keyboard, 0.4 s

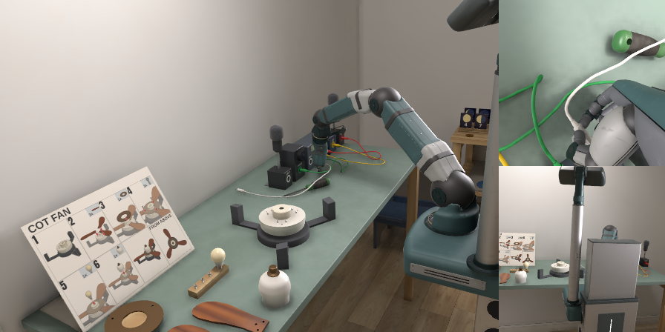R 237 713 1759, 8 67 74, -30 73 -62, 0, tips 18 36 106, 18 57 108, 6 45 63. Base. Camera 746, -4 37 93, 100 10 0

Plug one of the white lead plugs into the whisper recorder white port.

> a3 f3 w5 x1
